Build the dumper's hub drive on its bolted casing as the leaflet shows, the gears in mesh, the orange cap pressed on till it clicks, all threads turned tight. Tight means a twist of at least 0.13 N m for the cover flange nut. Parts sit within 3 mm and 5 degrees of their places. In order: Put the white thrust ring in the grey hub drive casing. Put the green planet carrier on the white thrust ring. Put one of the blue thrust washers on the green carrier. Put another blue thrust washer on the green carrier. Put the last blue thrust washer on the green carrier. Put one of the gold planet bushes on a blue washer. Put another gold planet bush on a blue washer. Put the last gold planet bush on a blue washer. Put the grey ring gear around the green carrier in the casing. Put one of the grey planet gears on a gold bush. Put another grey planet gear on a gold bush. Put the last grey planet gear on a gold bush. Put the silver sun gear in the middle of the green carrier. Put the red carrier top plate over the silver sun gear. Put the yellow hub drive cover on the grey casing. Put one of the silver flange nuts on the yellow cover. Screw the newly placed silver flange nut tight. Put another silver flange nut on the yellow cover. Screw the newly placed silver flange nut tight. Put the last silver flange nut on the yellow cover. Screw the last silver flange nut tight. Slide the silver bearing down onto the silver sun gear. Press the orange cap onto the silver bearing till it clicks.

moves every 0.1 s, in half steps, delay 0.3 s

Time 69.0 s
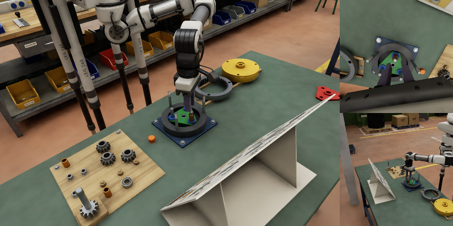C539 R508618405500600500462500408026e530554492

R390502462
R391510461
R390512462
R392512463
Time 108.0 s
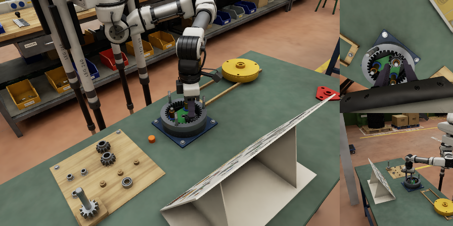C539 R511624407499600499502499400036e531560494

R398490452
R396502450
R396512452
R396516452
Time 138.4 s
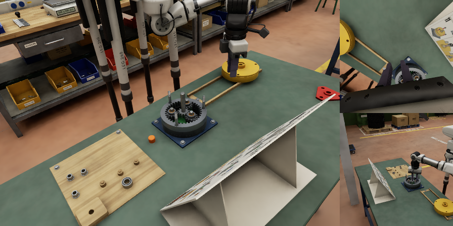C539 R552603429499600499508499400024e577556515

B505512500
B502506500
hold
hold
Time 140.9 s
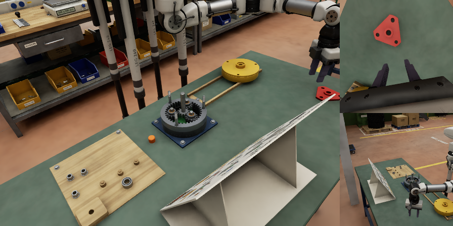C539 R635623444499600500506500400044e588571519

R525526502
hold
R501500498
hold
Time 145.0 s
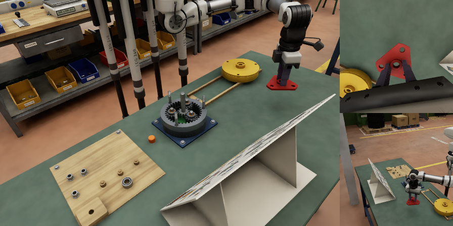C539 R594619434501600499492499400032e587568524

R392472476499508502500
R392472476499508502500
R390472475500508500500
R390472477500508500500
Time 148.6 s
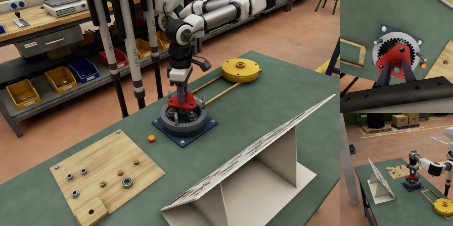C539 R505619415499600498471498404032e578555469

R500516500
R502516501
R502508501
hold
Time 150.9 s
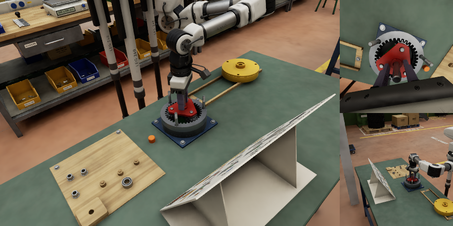C539 R505623415500600499471499404038e578558468

R508434507500500500518
R526446529
R547462555
R565480573
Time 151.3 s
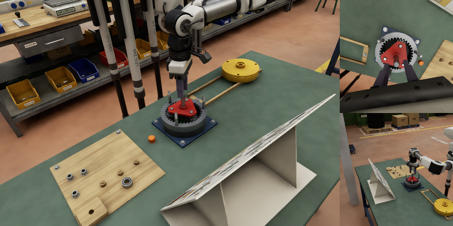C539 R506610415500600499471499404038e577551470

R574494583
R575504585
R575510585
R575512585
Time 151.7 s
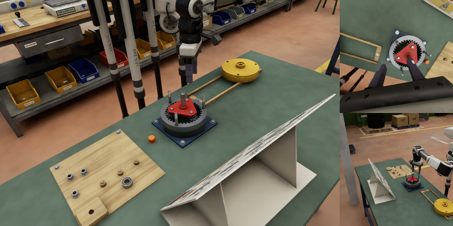C539 R518603430500600498471498404056e584551491

R575514585
R575514585503500499500
R577514586e467520647
R575512585e453516645
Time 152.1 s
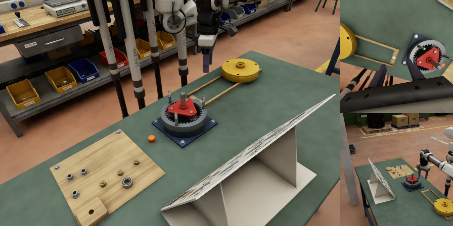C539 R532605446500600498471498404056e587558513

R575512587e438510640
R575514587e427510628
R577514586e418500618
R575516585503500499500e417498601
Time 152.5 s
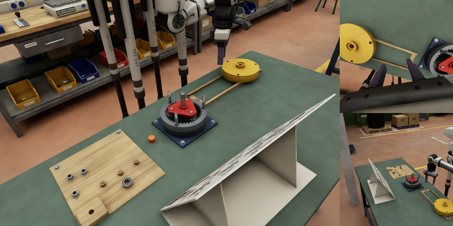C539 R547607464500600499470499404056e581564543

R574522585e422514586
R572532582
R566540576502500501500e435524559
R547546555e449498540
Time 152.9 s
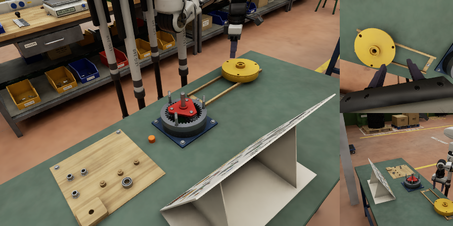C539 R562611482500600499470499404056e564566569

R527546532e473500519
R513530513e489504509
Re497504503
hold
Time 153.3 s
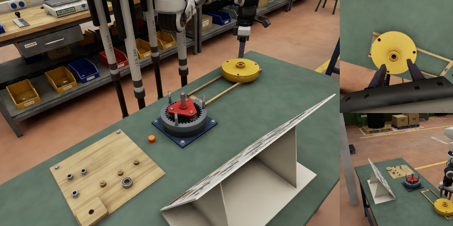C539 R574619495499600500470499404056e551570581

hold
hold
hold
hold
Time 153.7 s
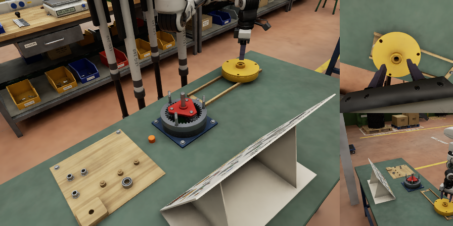C539 R575622496500600500470500404056e549571582

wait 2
R498520499
R497538501
R497548501
R497546501
R498538499
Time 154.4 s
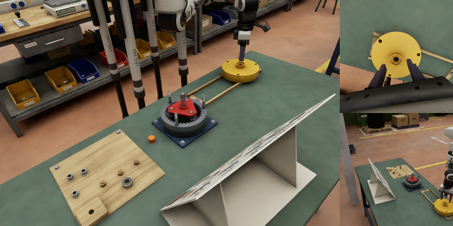C539 R575624496500600500470500404056e549571582

R500528500
R500516500
hold
hold
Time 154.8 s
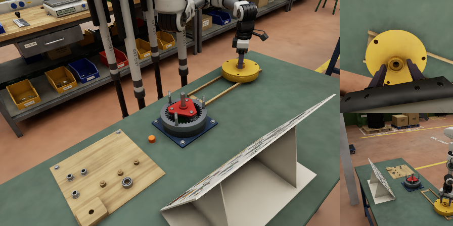C539 R574633496500600500471500404056e549576582

R500500500500502500476
hold
R500500500500500500500
hold
hold
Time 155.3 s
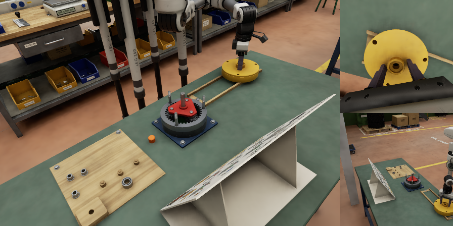C539 R575634496500600500470500405056e549577582

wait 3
R501476498
R497450495
R488422484
R472404470
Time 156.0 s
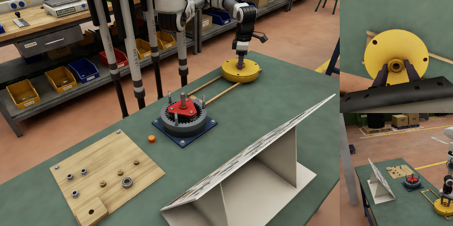C539 R575634496500600500470500405044e549577582

R455412450
R446430434
R438448425
R433456422
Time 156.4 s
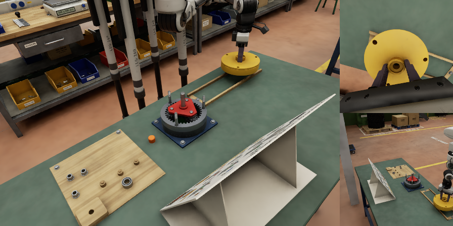C539 R572621493499600500470500405044e552570580

R429464420
R430468418498500499500
R430470417
R430468417e544440388
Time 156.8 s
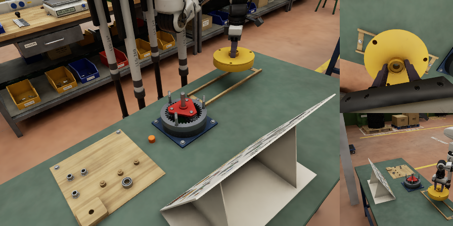C539 R557609476500600501470500405044e567556563

R430468417e544460376
R428470416e543478367
R428470418e539494361
R430470418e524490361
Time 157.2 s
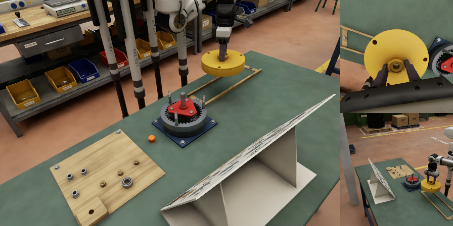C539 R545605462500600500471500404044e575548546

R430468418e514498358
R430470418e501498360
R430472418e492506361
R430476418e480506365
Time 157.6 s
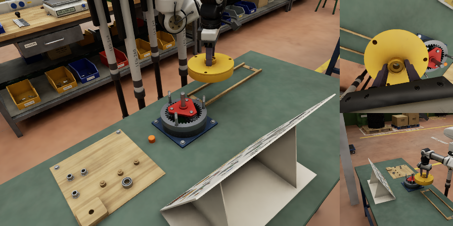C539 R530600444500600500470500404044e583544518

R430482418
R434494426
R452512447
R474530471
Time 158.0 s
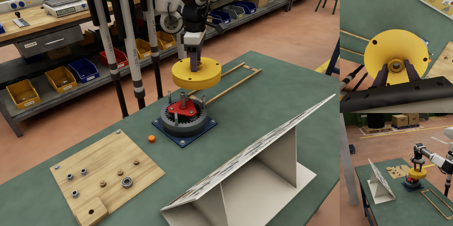C539 R516595427500600500470500404044e581545488

R491540489
R499540497
R501522503
R501502503
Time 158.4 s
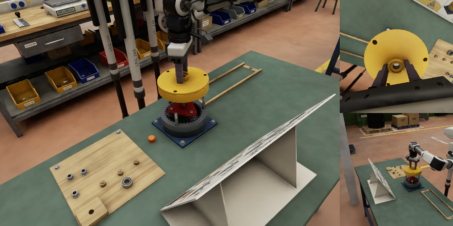C539 R506599415500600500470500404044e575544472

hold
hold
hold
hold
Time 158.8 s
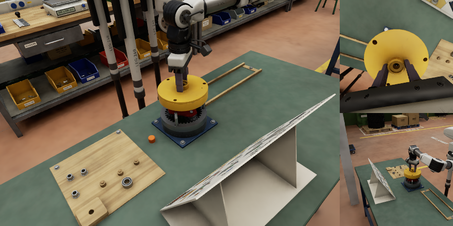C539 R505605415500600500470500405044e576547471

hold
R499502502
R497508501499502502500
R497512501501502503500
R499510502
R499512502
R499510502
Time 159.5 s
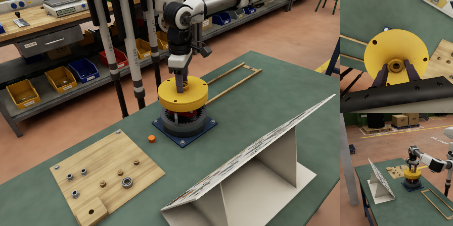C539 R505607415499600500470500405044e576548471

hold
R500496500
hold
hold
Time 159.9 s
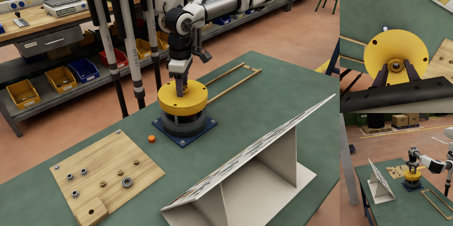C539 R505610415499600501470500405044e577550470

R499512502
R499532502
R499542502
R500538500
R499528502
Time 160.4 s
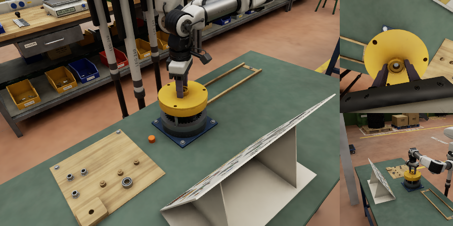C539 R505612415499600500470500405044e577550470

R499518502
R499506502
hold
hold
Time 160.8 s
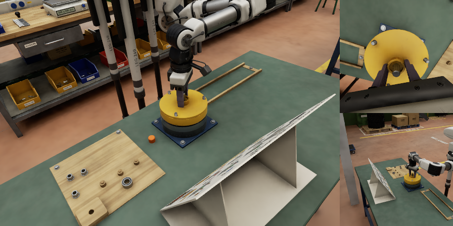C539 R505622415499600501470500405044e578555468

R500494500
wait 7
R499500502500500500510
R499500502500500500508
hold
hold
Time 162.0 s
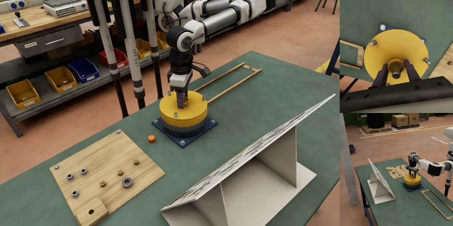C539 R505622415499600501470500405044e578555468

R500500500
hold
hold
hold
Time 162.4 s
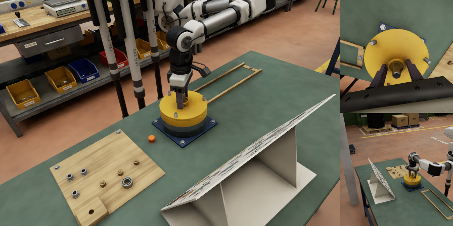C539 R505622415499600501470500405052e578555468

hold
R500480500
R500458500
R500438500
R500430500
R500432500
R502444501
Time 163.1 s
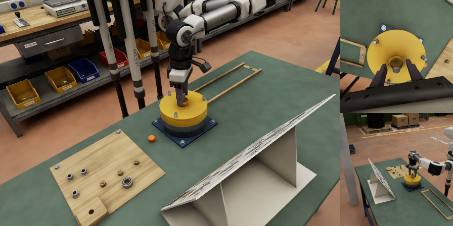C539 R505617415499600500470500405052e577553469

R500466500
hold
hold
hold
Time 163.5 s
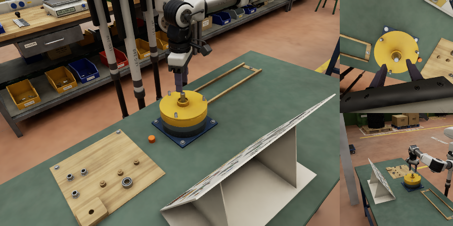C539 R505604415499600500469500405052e576547471

B499498500
B495492500
B489483500
R498500499 B483474500
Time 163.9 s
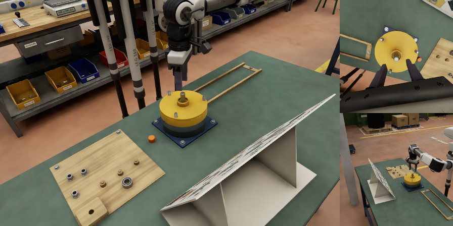C539 R505603415499600501469500405052e576547471

B479468500
B476464501
B475462501
B476463501
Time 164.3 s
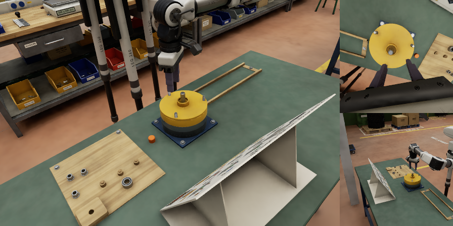C539 R496603414498600501469500405052e569547470

B479467500
B483474500
B488482500
B493491500
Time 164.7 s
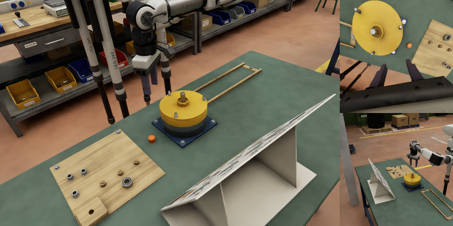C539 R478603412499600501470500405052e551547468

hold
hold
hold
hold
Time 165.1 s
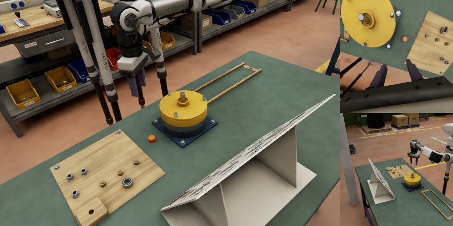C539 R469603411499600501470500405052e541547467

hold
hold
R499502497500498500476
R485508482500492500500
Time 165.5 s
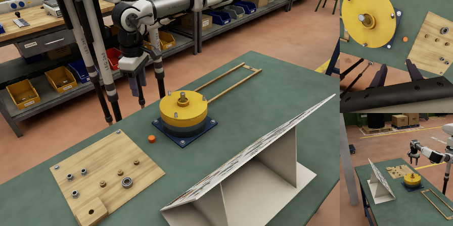C539 R470603411499600501470500405052e541547467

R466518464500482500500
R445530442500466500500e463524421
R431536427498452499500e447530403
R423542419498442499500
R421542418498436499500
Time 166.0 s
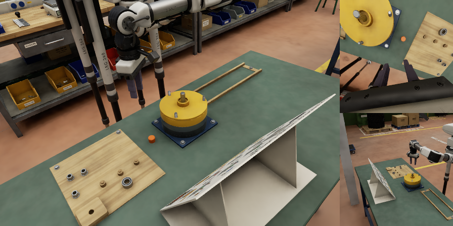C539 R467605408498600501476500403032e538546462

R422542416498434499500
R422542416498436499500
R422544416498440499500
R421546418498444499500
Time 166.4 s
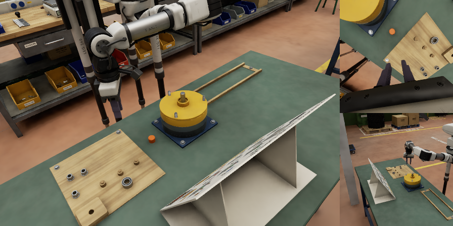C539 R450614389499600500521500402028e521551438

R427550422498442499500
R435556429498440499500
R453552449498446499500
R472544470498456499500
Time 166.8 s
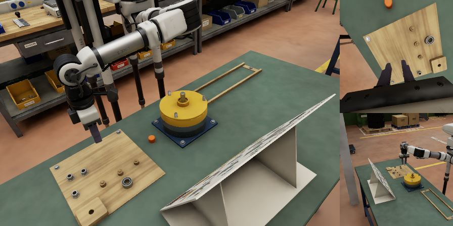C539 R436622374500600500556500417028e507554427

R490524486497474501500
hold
R500500500
R500500500500500500500
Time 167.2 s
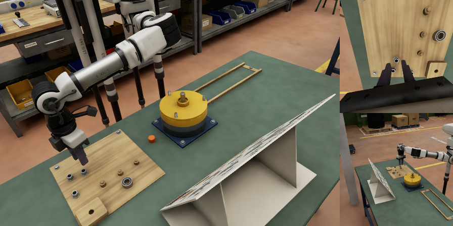C539 R425633362501600500583500444028e493560419

R500500500
hold
hold
hold
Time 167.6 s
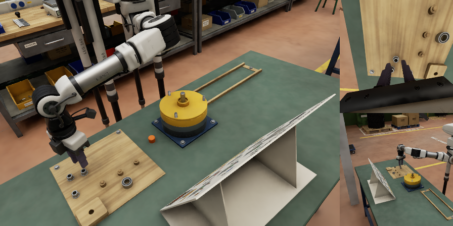C539 R425634362500600500585500448028e493561419

hold
R496516499
R494532498500502500500
R496542499
R498540499
R500534500
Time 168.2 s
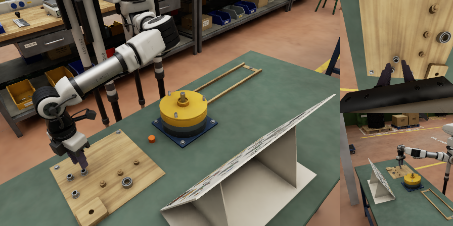C539 R424636362500600500585500447028e492561419

R500524500
R500512500
R500504500
hold
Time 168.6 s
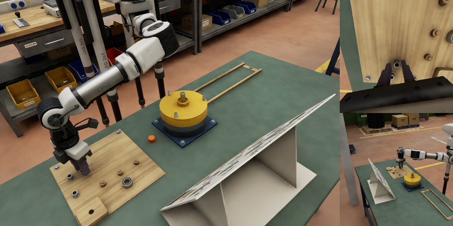C539 R424643362500600500585500447028e491566418

R500500500500500500479
hold
hold
hold
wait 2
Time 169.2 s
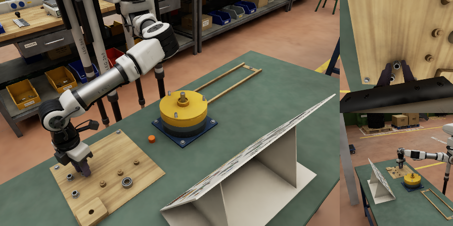C539 R424644362500600500585500447028e491566418

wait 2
R506474502500490500500
R517446507500476500500
R548428522500456500500
R577426535500444500500
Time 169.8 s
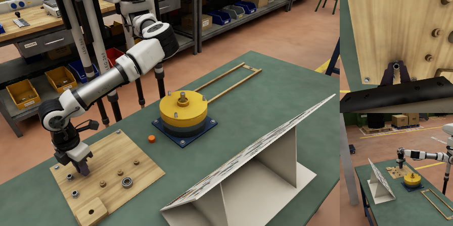C539 R424644362500600500585500447016e492565418

R599432545500440500500
R610442550500444500500
R613450553500442500500e597468576
R616452552502436501500e594478581
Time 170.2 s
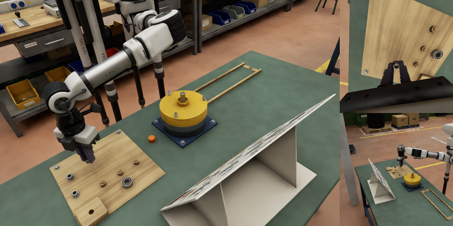C539 R433631366500600500596500472016e500557423

R616454552502430501500e591492584
R615452554500430500500e583494588
R615454554500436500500e577498594
R615456554502442501500e569504594
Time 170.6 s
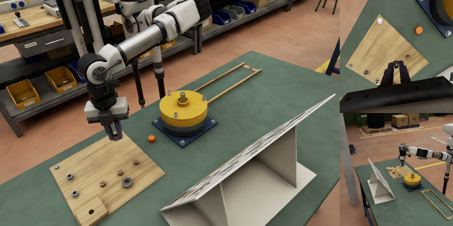C539 R456620377500600499599500515016e520549438

R615464554502442501500e559500597
R612472551500440500500e546488597
R586492538501444498500
R555510524501452498500
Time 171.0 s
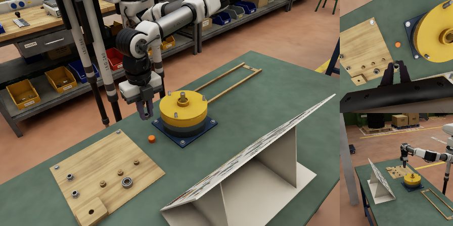C539 R480611388500600499582501558016e536548458

R524516512502472501500
R507506504500490500500
hold
R500500500
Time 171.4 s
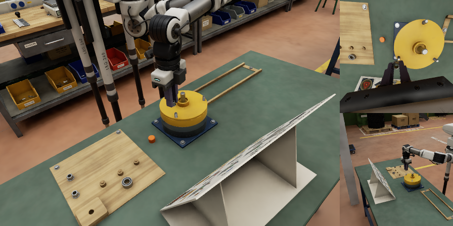C539 R498608397500600500552500585016e543546474

hold
hold
hold
hold
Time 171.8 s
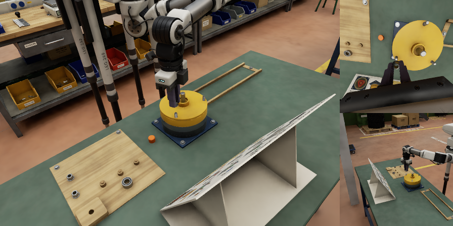C539 R498609397500600500549500587016e544546475

R500520500501500503500
R500540500
R500542500501500503500
R500530500
R498524499
